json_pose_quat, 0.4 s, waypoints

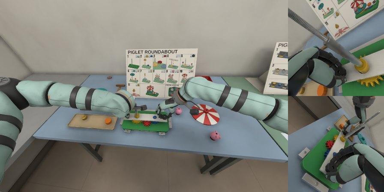R 548 -5 54, -1 0 -100, 1 100 0, 22, tips 13 21 105, 20 56 105, 5 56 106. L 533 183 55, 0 1 -100, -87 -50 0, 22, tips 13 -23 104, 20 -56 106, 6 -57 106. Base. Head 11 26. Camera 231 17 469, 73 17 -67, 18 -98 -5
{"right": {"position": [0.548, -0.005, 0.054], "rotation": [0.004, -0.006, -1.000, 0.002], "gripper": 0.022, "thumb": [0.013, 0.021, 0.105], "index": [0.020, 0.056, 0.105], "middle": [0.005, 0.056, 0.106]}, "left": {"position": [0.533, 0.183, 0.055], "rotation": [0.002, -0.865, 0.502, 0.003], "gripper": 0.022, "thumb": [0.013, -0.023, 0.104], "index": [0.020, -0.056, 0.106], "middle": [0.006, -0.057, 0.106]}, "base": [0.000, 0.000, 0.000], "head": [0.189, 0.457]}

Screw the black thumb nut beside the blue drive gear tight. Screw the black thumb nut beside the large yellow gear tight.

{"right": {"rotation": [0.002, -0.401, -0.916, 0.004], "gripper": 0.005, "thumb": [0.013, 0.035, 0.101], "index": [0.019, 0.048, 0.103], "middle": [0.005, 0.049, 0.103]}, "left": {"position": [0.532, 0.184, 0.055], "rotation": [0.000, -0.595, 0.804, 0.004], "gripper": 0.005, "thumb": [0.013, -0.035, 0.101], "index": [0.019, -0.048, 0.103], "middle": [0.005, -0.049, 0.102]}}
